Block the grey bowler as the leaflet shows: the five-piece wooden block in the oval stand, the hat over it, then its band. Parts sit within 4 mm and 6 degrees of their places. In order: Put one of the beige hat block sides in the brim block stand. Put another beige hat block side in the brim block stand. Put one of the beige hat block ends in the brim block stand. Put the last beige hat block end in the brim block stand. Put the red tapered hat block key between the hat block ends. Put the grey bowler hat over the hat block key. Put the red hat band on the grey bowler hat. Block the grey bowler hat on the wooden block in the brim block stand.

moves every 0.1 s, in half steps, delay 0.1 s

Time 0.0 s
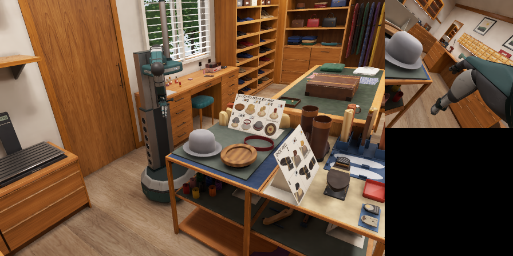C525 R439685711509588453506453412096t515488623i521606624m504606625e436589698

hold
R500502500
R500510500e500510500
R500518500e500520500
R500526500e500528500
R500534500e500536500
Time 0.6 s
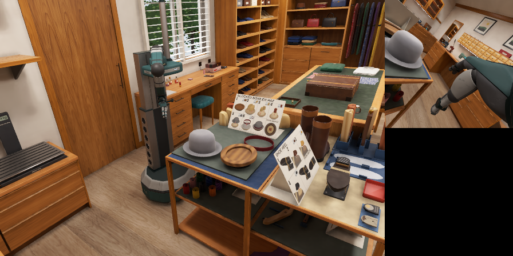C525 R439687711509588453506453412096t515488623i521606624m504606625e436591698

R500544500e500544500
R500552500e500552500
R500558500e500556503
R500552500e500550503
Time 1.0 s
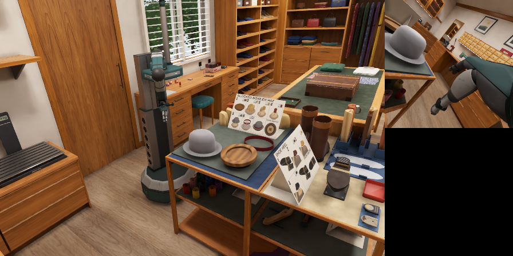C525 R439696711509588453506453412096t515488623i521606624m504606625e436600698

R500540500e500540500
R500536500e500538500
R500540500e500540500
R500540500e500540500
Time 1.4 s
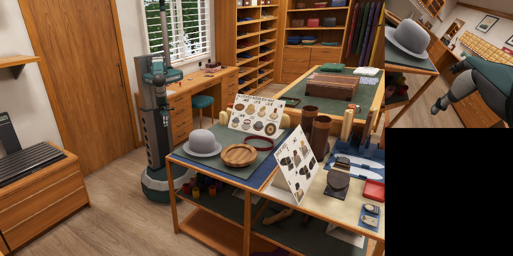C525 R439706711509588453506453412096t515488623i521606624m504606625e436610698

R500538500e500540500
R500542500e500542500
R500542500e500542500
R500542500e500542500
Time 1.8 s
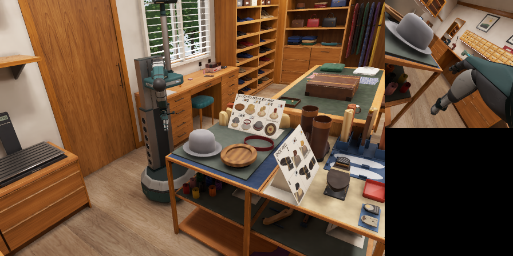C525 R439715711509588453506453412096t515488623i521606624m504606625e436619698

R500544500e500544500
R500542500e500542500
R500542500e500542500
R500542500e500542500
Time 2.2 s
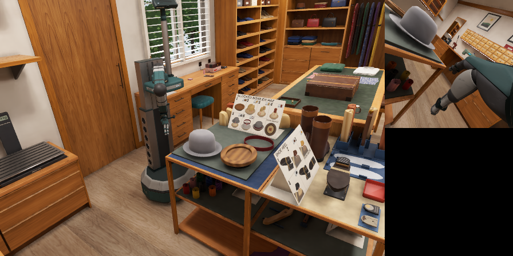C525 R439724711509588453506453412096t515488623i521606624m504606625e436628698

R500542500e500542500
R500540500e500540500
R500540500e500540500
R500538500e500538500
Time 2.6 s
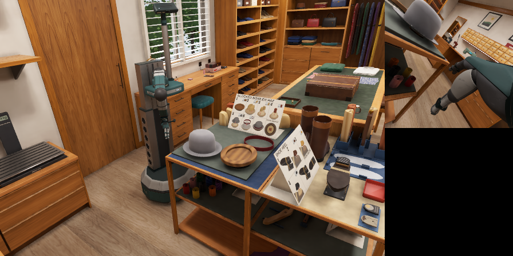C525 R439733711509588453506453412096t515488623i521606624m504606625e436637698

R500536500e500536500
R500536500e500536500
R500538500e500538500
R500538500e500538500
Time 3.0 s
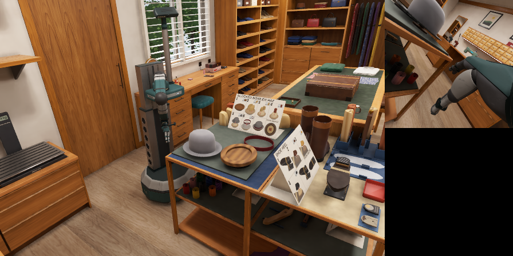C525 R439741711509588453506453412096t515488623i521606624m504606625e436645698

R500534500e500536500
R500528500e500530497
R500520500e500524497
R500512500
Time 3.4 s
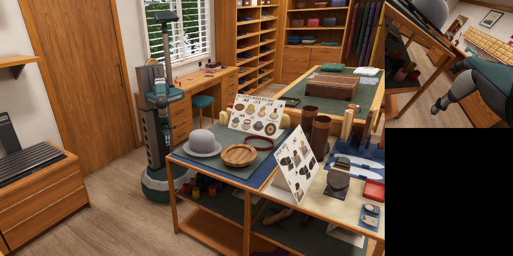C525 R439749711509588453506453412096t515488623i521606624m504606625e436652698

hold
hold
R498488487503498508500
R496470472509494517500
